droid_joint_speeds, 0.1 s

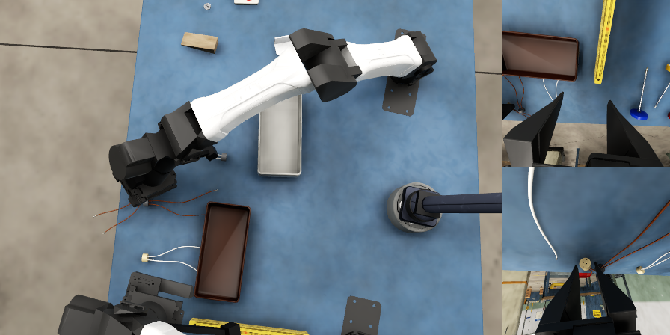R joints 37 57 50 36 85 -8, 537 73 17, 43 43 -79, -73 69 -2, 29. L joints 0 24 78 78 89 0, 396 295 111, 0 -2 -100, 1 100 -2, 75. Camera 309 151 915, 4 -18 -98, -98 -22 0

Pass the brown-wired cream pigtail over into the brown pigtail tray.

[0.00, 0.00, -0.01, 0.02, 0.00, 0.00, 0.79, 0.00, 0.00, 0.00, 0.00, 0.00, 0.00, 0.00]
